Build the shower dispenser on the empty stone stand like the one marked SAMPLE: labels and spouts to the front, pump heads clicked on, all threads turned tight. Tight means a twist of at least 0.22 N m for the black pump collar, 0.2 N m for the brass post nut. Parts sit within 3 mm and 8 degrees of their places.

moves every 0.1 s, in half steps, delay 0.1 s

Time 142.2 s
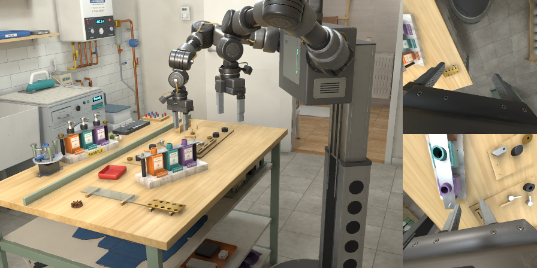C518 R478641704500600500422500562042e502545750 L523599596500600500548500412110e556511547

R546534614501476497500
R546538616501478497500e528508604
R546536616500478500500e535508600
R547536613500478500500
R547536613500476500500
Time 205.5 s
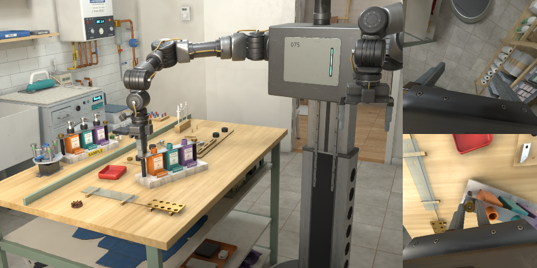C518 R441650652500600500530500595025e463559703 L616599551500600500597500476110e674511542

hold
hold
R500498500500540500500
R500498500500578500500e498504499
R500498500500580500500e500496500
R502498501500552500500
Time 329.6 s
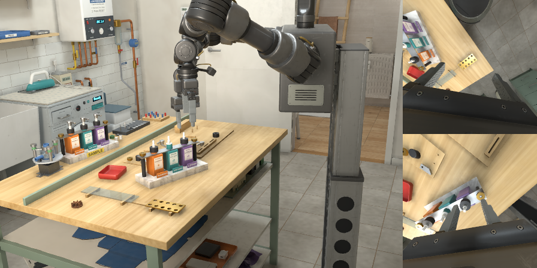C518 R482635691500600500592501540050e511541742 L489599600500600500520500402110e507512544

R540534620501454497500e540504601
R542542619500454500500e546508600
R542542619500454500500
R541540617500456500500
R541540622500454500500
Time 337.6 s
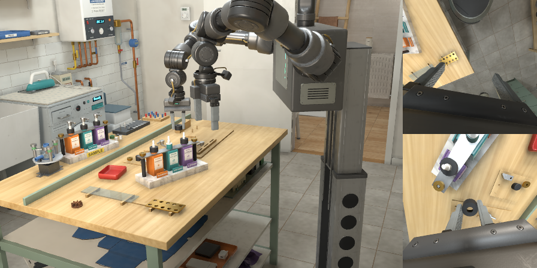C518 R473640702500600501400500491033e499544750 L503599576500600499541500409110e532511525

R472476380500428500500
R476494396500436500500
R481508426498454501500
R489516455498472501500
R495512483498488501500
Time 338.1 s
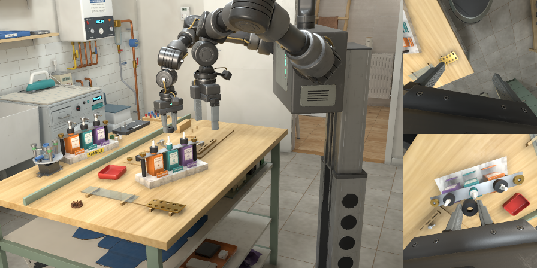C518 R466634676500600501419501441033e494539722 L503599576500600500541500409110e533511525

hold
hold
R500500500500500500500
hold
hold
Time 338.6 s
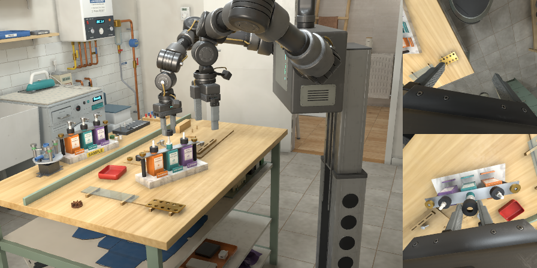C518 R465636672500600500425500434033e494540720 L503599576500600500541500409110e533512525

R500504500
R500508500
R500520500
R500530500
R500536500
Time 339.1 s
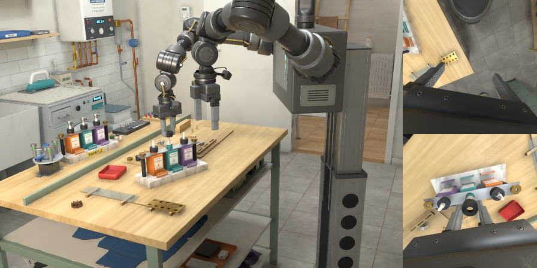C518 R465638672500600500425500434033e494541719 L503599576500600500541500409110e533512525

R500536500
R500528500
R500520500
R500510500
R500508500
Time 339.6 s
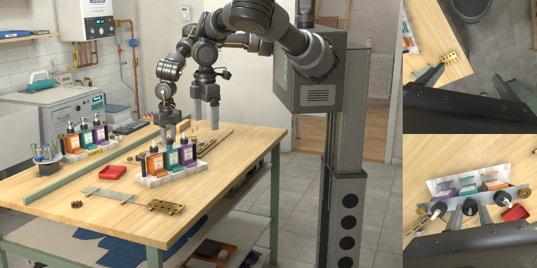C518 R465646672500600500425500434033e493546718 L503599576500600500541500409110e533512525

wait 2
R501508502
R501506502
R501504502
R503504501
hold
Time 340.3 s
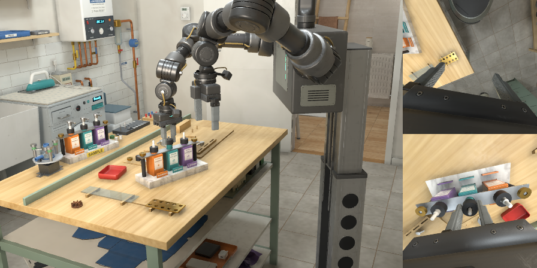C518 R465646672500600500425500434033e493546718 L504599576500600500541500409110e533512525

R503502503
hold
hold
R502500499
R500500500
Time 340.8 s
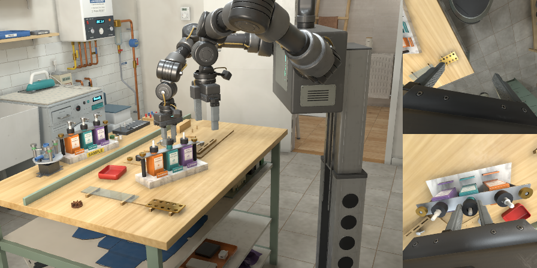C518 R466646672500600500425500434033e493547719 L503599576500600500541500409110e533512525

R498502501
R497502499
R499504498
R499504498
R500504500
hold
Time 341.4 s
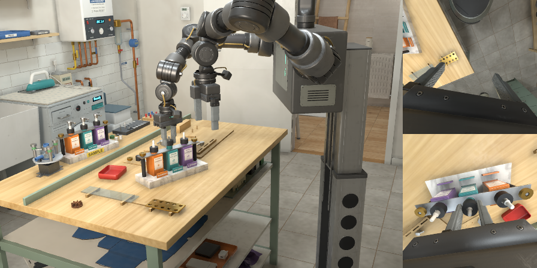C518 R465647672500600500425500434033e493547718 L503599576500600500541500409110e533512525

hold
hold
hold
R500502500500546500500
R500502500500594500500
R498504501500622500500
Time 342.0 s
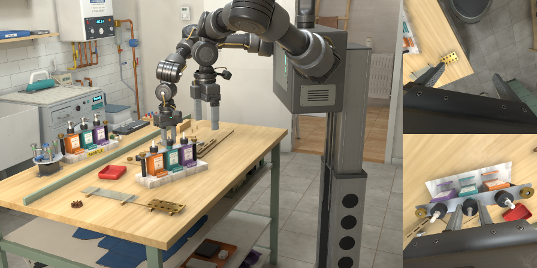C518 R465647672500600500419500442033e493548718 L503599576500600500541500409110e533512525

R498504501500626500500
R498504501500628500500e500524506
R500504500500626500500e500514504
R500504500500626500500e499500498 Le498502501
R500504500500624500500
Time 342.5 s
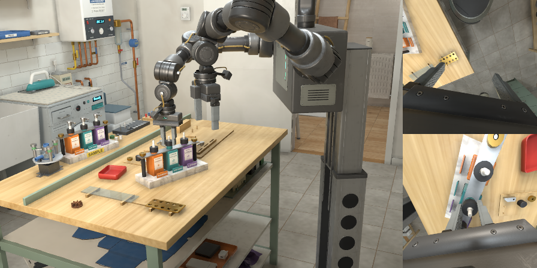C518 R465647672500600500409500542033e493554720 L504599576500600500541500409110e533511525

R500504500500626500500e500500500
R500504500500626500500e500502500
R500504500500624500500e500498496 Le500498500
R500504500500624500500e500500500
R500504500500626500500e498502501
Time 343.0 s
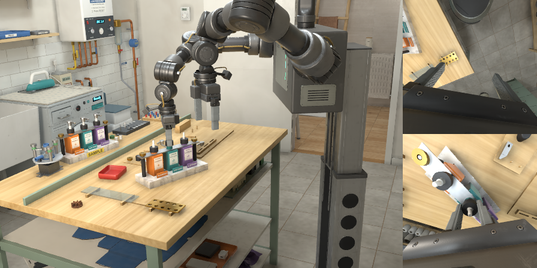C518 R465647672500600500493500600033e493554721 L503599576500600500541500409110e533512525

R500504500500626500500e498504501
R500504500500626500500e499506503
R500504500500624500500e502500499
R500504500500626500500e498504501
R500504500500626500500e499500496 Le498494501
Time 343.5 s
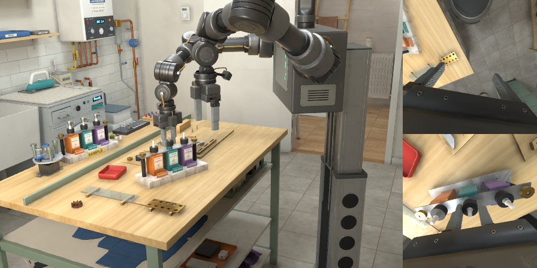C518 R465647672500600500578500562033e493554721 L504599576500600500541500409110e533512525

R500504500500624500500e499502498 Le499498503
R500504500500624500500e500502500
R500504500500624500500e498500501
R500504500500626500500e500502500
R500504500500624500500e500500496 Le500502500
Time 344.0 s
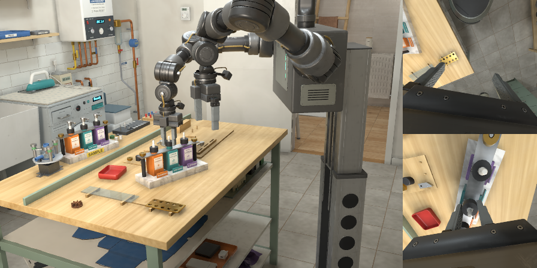C518 R465647672500600500587500451033e493554721 L504599576500600500541500409110e533511525

R500504500500622500500
R500504500500608500500
R500502500500584500510
R500502500500548500500
R500502500500520500500
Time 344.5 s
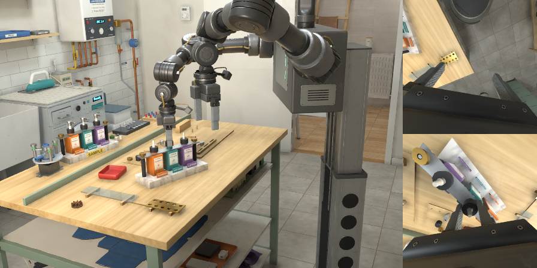C518 R465648672500600500511500401037e493557722 L503599576500600500541500409110e533511525

Re499494498
R500500500500492500500
R500496500500450500500
R498494501500406500500
R498494501500380500500e501470491
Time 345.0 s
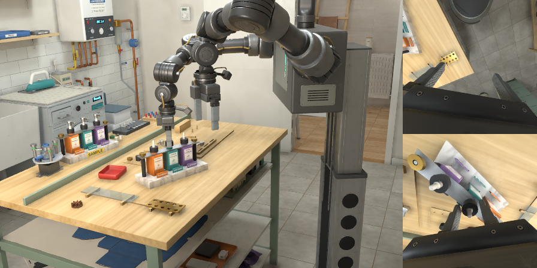C518 R465648672500600500514500401043e493556721 L503599576500600500541500409110e533512525

R500498500500374500500
R502498499500372500500e502466482
R500498500500372500500
R501500502500372500500
R503502501500374500500
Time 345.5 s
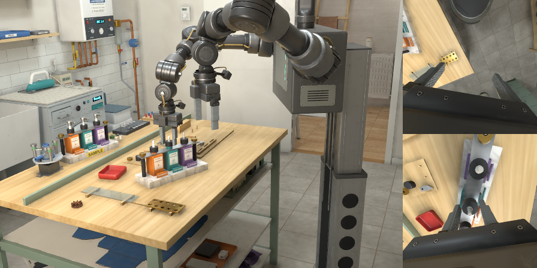C518 R465647672500600500589500454043e493548719 L503599576500600500541500409110e533511525

R500500500500372500500
R500498500500374500500
R500498500500372500500e501492491
R500500500500374500500e500498500
R500500500500374500500e499504498
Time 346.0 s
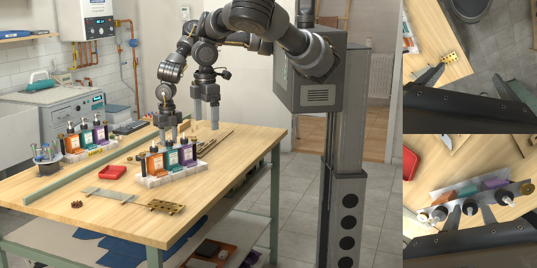C518 R465647672500600500574500567043e493543716 L503599576500600500541500409110e533512525

R501500502500374500500e500500500
R500500500500372500500e500498496
R500500500500372500500e500500500
R500498500500372500500e500500500
R500500500500374500500e500502504
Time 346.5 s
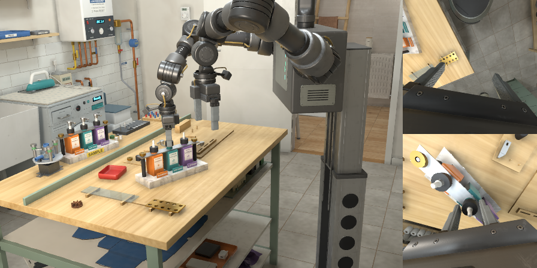C518 R465647672500600500486500599043e493543715 L503599576500600500541500409110e533511525

R500500500499372498500e500500500
R500500500499374498500e500500500
R500500500500374500500e500500500
R500500500500374500500e500500500
R501500502500372500500e500500500
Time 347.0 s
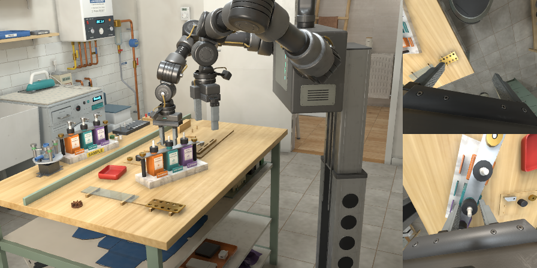C518 R465647672500600500403500523043e493543716 L503599576500600500541500409110e533511525

R501500502500376500500
R500498500500392500500
R500498500500416500460
R502500499499450498460
R502500499499480498460
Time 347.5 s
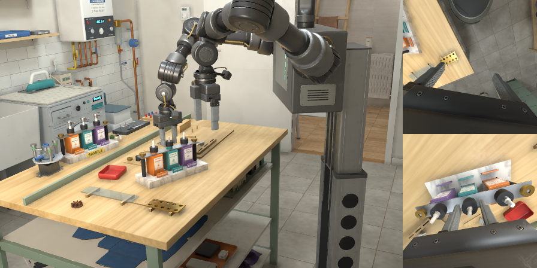C518 R465647672500600501422500438043e494540714 L503599576500600500541500409110e533511525

R500500500500496500461
hold
hold
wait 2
R500500500500548500500
R500500500500596500500
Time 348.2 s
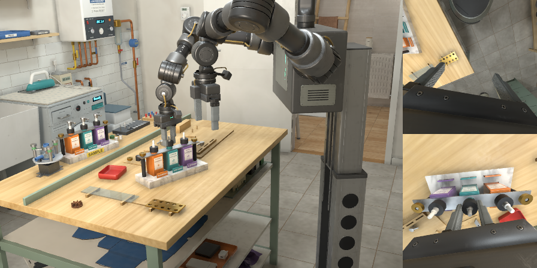C518 R465647672500600500432500427033e494540713 L503599576500600500541500409110e533511525

R500500500500622500500
R501500502501624502500
R501500502501626502500
R501500502500626500500
R500500500500624500500
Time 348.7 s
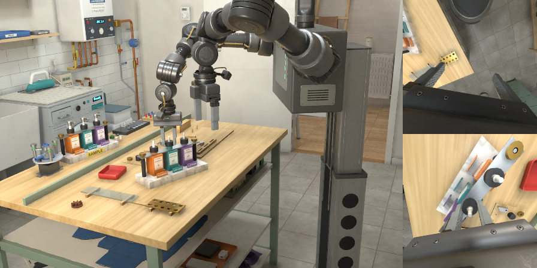C518 R465647672500600500401500513033e493547718 L503599576500600500541500409110e533511525

R500500500500624500500
R500500500501626502500
R501500502501626502500e500514504 Le500500500
R501500502502624499500e498506501
R501500502502624499500e500498496 Le500500500
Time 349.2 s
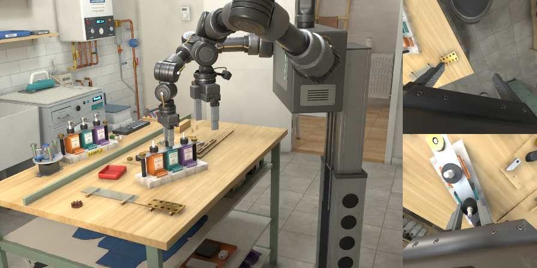C518 R465647672500600500464500593033e493554721 L503599576500600500541500409110e533511525

R501500502502626499500e500496496
R501500502503626501500e500500496
R501500502503626501500e500500496
R501500502502626499500e499504498
R501500502502626499500e499498496
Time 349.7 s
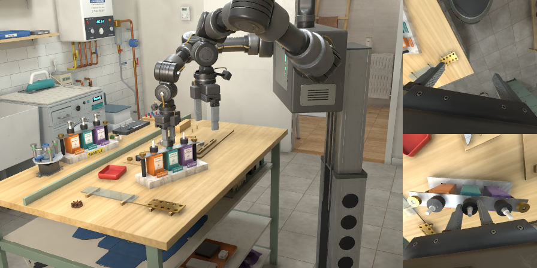C518 R465647672500600500556500583033e493554721 L503599576500600500541500409110e533512525

R501500502502626499500e499500496
R501500502502624499500e498496494
R501500502500626500500e499502498 Le498498501
R501500502500626500500e499500498 Le500500500
R501500502500624500500e499500498 Le502502499
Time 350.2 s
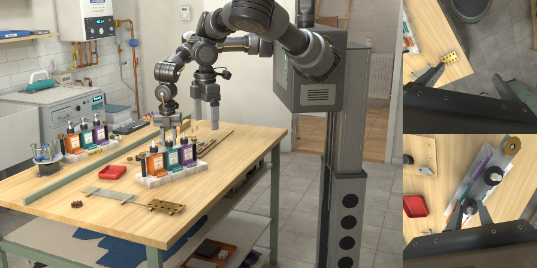C518 R465648672500600500598500480033e493554721 L503599576500600500541500409110e533511525

R500500500500624500500e502502499
R500500500500624500500e500504500
R500500500500608500500e499498498
R501500502500584500510
R501500502500548500509
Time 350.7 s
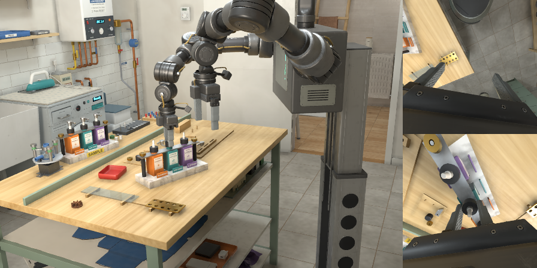C518 R465648672500600500533500406033e493555721 L503599576500600500541500409110e533511525

hold
R500500500
R500500500500492500500
R500500500500452500500
R500500500500406500500
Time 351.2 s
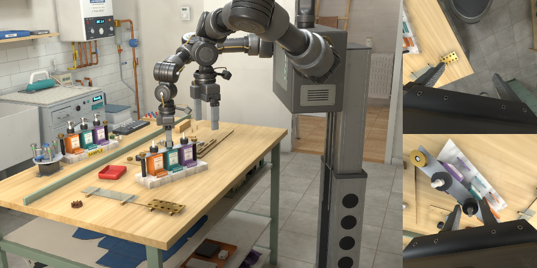C518 R465648673500600500514500401042e493555721 L503599576500600500541500409110e533511525

R500500500500378500500e500468489
R502500499500374500500
R500498500500374500500
R500498500500374500500e502468484
R500498500500374500500
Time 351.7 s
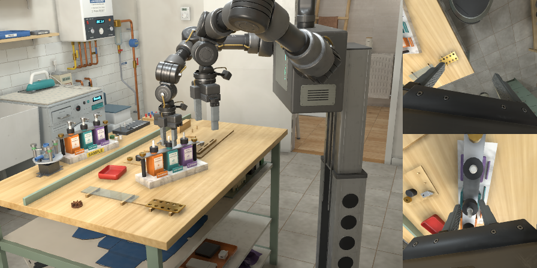C518 R465648672500600500583500444042e493549719 L503599576500600500541500409110e533511525

R500500500500372500500
R500500500499374498500e502484493
R500500500499374498500e500498500
R500500500500374500500e500502504
R501500502500374500500e500500500
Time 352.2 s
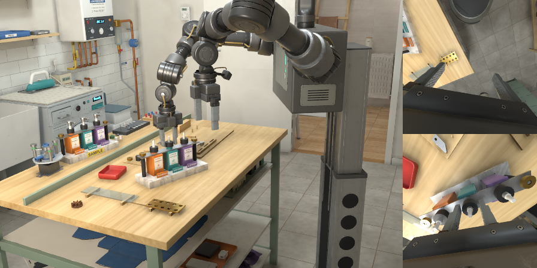C518 R465648672501600500582499557042e493544716 L503599576500600500541500409110e533511525

R501500502500372500500e500500500
R500498500500374500500e500500500
R500500500500374500500e500500500
R500500500500372500500e500500500
R500500500499374498500e500500500
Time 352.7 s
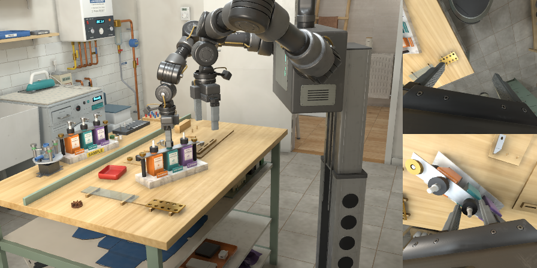C518 R465648672500600501488499599042e493544716 L503599576500600500541500409110e533511525

R500500500499374498500e500500500
R500500500500374500500e500500500
R502500499498372501500e500500500
R502498499500372500500e500500500
R501498502499372498500e500500500
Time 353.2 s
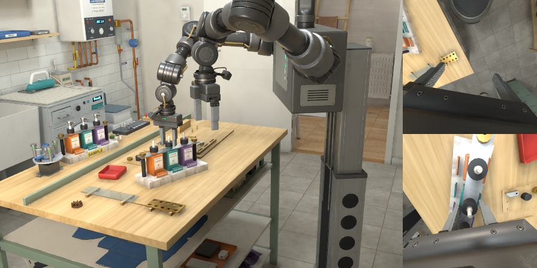C518 R465648672500600501407500536042e493544716 L503599576500600500541500409110e533511525

R500500500499372498500e500500500
R500500500500376500500e500496496
R500500500500392500500
R500500500500414500460
R500500500500450500460
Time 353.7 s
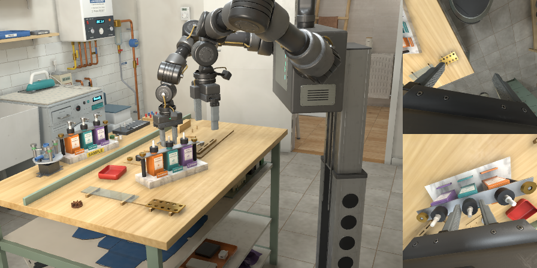C518 R465648672500600501418500443042e493543715 L503599576500600500541500409110e533511525

R500500500500480500460
hold
hold
hold
R501500502500550500500
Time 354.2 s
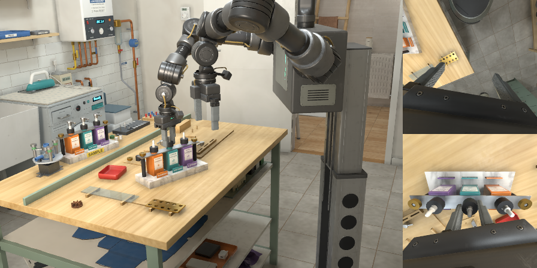C518 R465648672500600501439500421033e494542714 L503599576500600500541500409110e533511525

R503500501500598500500
R503500501500624500500
R500500500500626500500
R500500500500628500500
R500500500500628500500
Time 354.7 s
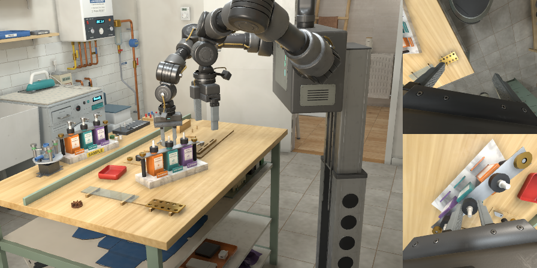C518 R465648672501600501400501494033e493547717 L503599576500600500541500409110e533511525

R500500500501628502500
R500500500501626502500
R500500500501626502500e498518507
R500500500501628502500e499508503
R500500500501628502500e500498500
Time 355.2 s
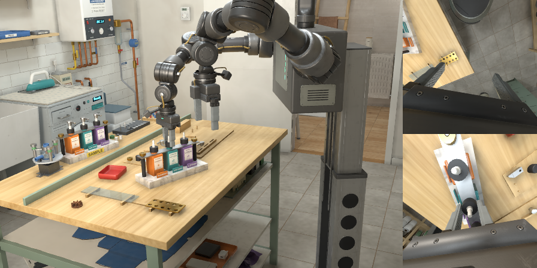C518 R465648672501600500449500586033e493554721 L503599576500600500541500409110e533511525

R498500501503626501500e497500497
R499500503502628499500e499496496
R499500503503628501500e499498496
R499500503503628501500e499498496
R499500503502628499500e499502498
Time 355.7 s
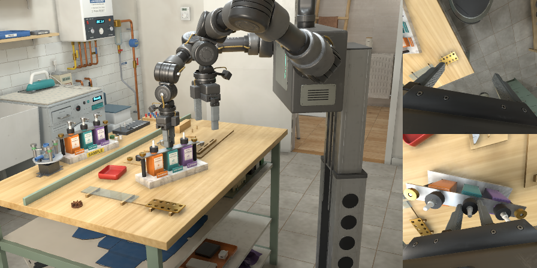C518 R465648672500600500544500590033e493554721 L503599576500600500541500409110e533511525

R499500503502628499500e497502497
R499500503502626499500e499498496
R501500502502626499500e499500496
R501500504502628499500e499498498
R501500504502628499500e497500499
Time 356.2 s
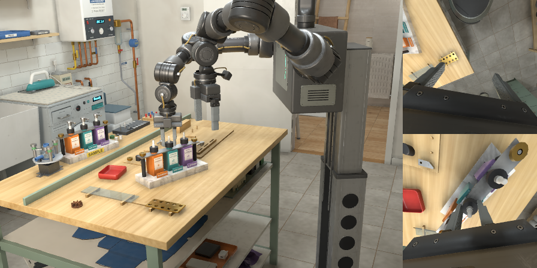C518 R465648672500600500600500503033e493555721 L504599576500600500541500409110e533511525

R501500504502628499500e499498496
R501500504502626499500e499500496
R501500504500624500500e498502501
R503500501500608500500
R503500501500584500510
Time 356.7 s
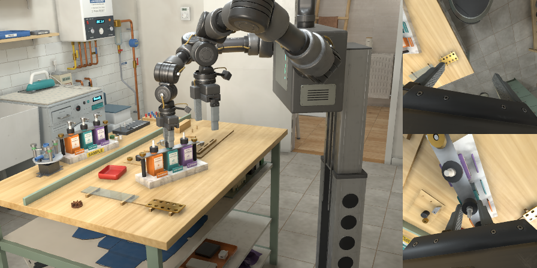C518 R465648672500600500540500408033e493555721 L503599576500600500541500409110e533511525

R503500501500550500509
hold
hold
R500498500500492500500
R500500500499454498500
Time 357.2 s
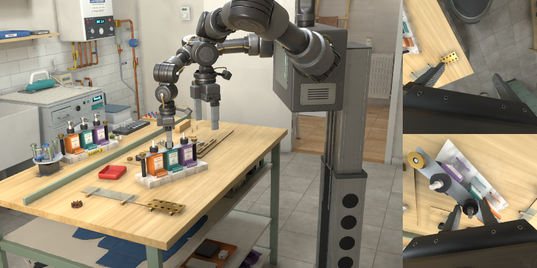C518 R465648672500600500511500401042e493557721 L503599576500600500541500409110e532511525

R500500500499412498500e497474493
R500500500500388500500
R500498500500382500500
R502498499500382500500
R500498500500382500500e501470487
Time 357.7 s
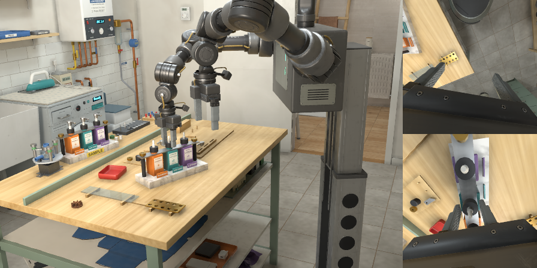C518 R465648672500600500578500438042e493553720 L503599576500600500541500409110e532511525

R501500502500382500500
R498500501500384500500
R500500500500384500500
R502498499500382500500
R503498501500380500500e502486493
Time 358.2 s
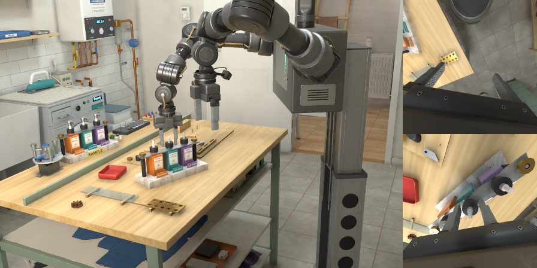C518 R465648672500600500597500523042e493546717 L503599576500600500541500409110e533511525

R500498500500382500500e500498496
R500502500499382498500e500504504
R500500500499382498500
R501500502500382500500e500498500
R500498500500382500500e500504504
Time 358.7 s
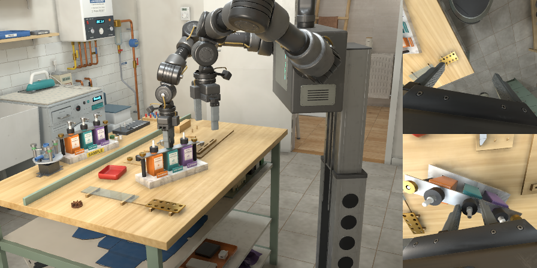C518 R465648672501600500531499595042e493544715 L503599576500600500541500409110e533511525

R500500500500382500500
R500500500500382500500e500500500
R500500500500380500500e500500500
R501500502499382498500e500502504
R500500500499382498500e500500500
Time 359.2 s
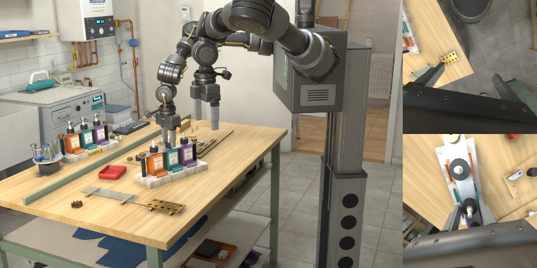C518 R465648672500600501436499577042e493544715 L503599576500600500541500409110e533511525

R500500500498386501500
R500500500500400500500e500500500
R500498500500420500460
R500500500500454500460e500504504
R500500500500482500460
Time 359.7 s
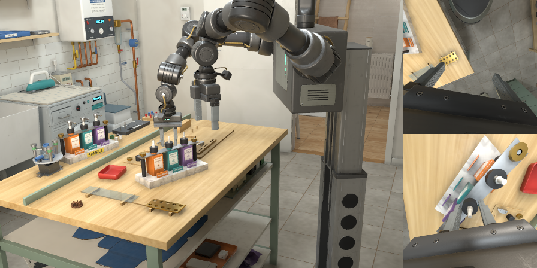C518 R465648672500600500400500493033e493544715 L503599576500600500541500409110e533511525

hold
hold
hold
R501500502500542500500
R501500502500584500500
R501500502500610500500
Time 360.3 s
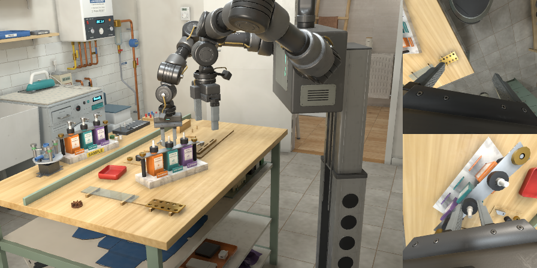C518 R465648672500600501400500498033e493545716 L503599576500600500541500409110e533511525

R500500500500610500500
R500500500500610500500
R500500500500610500500
R500500500501612502500
R500500500501610502500
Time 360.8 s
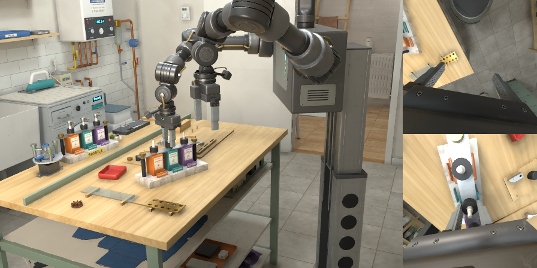C518 R465648672501600500440500580033e493552720 L503599576500600500541500409110e533511525

R499500503500612500500e500512506
R499500503500612500500e499502503
R499500503503612501500e498492494
R499500503503604501500
R499500503503580501500
